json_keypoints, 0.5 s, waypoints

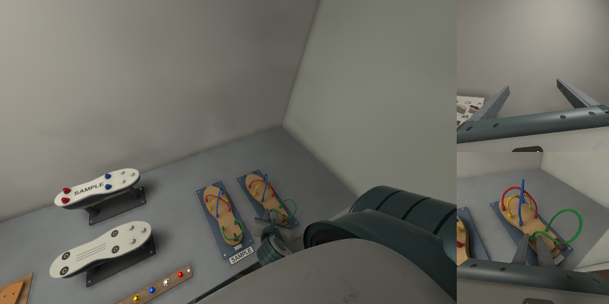R 302 -329 869, 54 -52 -66, -69 -73 0, 21. L 429 512 1355, 99 -9 -7, -7 -96 28, 128. Base. Head -27 49. Camera 120 -34 1601, 59 -30 -75, -45 -89 0
{"right": {"points": [236.8, -266.7, 948.8, 316.1, -313.6, 869.2, 287.6, -343.6, 869.2]}, "left": {"points": [309.6, 522.3, 1363.7, 423.9, 440.8, 1376.2, 433.7, 582.4, 1334.2]}, "base": [0.0, 0.0, 0.000], "head": [-0.469, 0.847]}

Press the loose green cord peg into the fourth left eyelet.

{"right": {"points": [213.7, -246.9, 977.2, 298.6, -295.3, 903.8, 267.8, -329.4, 905.1]}, "left": {"points": [309.4, 522.4, 1363.3, 423.7, 440.9, 1375.8, 433.5, 582.5, 1333.9]}, "base": [0.1, -0.1, 0.000]}
